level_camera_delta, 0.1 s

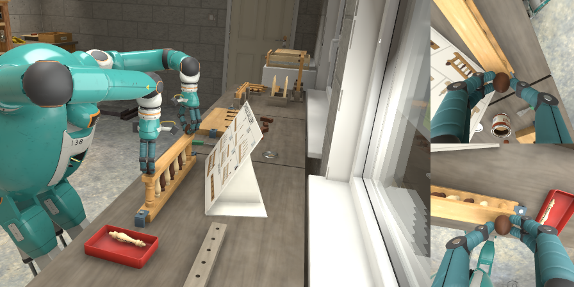R -166 436 971, 0 100 0, 2 0 -100, 24, tips 0 -21 146, 12 20 147, -12 20 146. L -79 437 1341, 1 100 0, -67 1 74, 23, tips 0 21 146, 12 -19 146, -12 -19 147. Base. Camera 594, 2 35 94, 100 -6 0

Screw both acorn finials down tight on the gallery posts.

R500500500500475500505t500498500i500503500m500504500 L500500499500475500506t500503500i500496500m500496500 B500500500
